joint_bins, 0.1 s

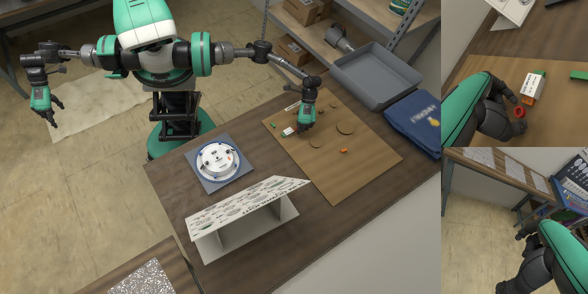R joints 122 105 -69 129 -85 87 -155, 398 -382 1013, 0 0 -100, 100 1 0, 55, tips 15 -1 125, 15 94 125, 6 43 74, -10 40 66, -22 39 60. L joints -39 60 72 89 96 -73 -40, 361 642 825, 0 0 -100, -99 16 0, 19, tips 15 -23 125, 15 -71 126, 6 -44 74, -10 -40 66, -21 -39 60. Torso joints 133. Base. Camera 1056 301 1870, -50 -2 -87, 1 100 -3

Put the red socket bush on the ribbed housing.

128 128 128 128 128 128 128 145 128 128 128 128 128 128 128 128 128 128 128 128 128 128 128 128 128 128 128 128 128 128 47 128 126 128 128 130 128 128 128 128 128 128 128 128 128 128 128 128 128 128
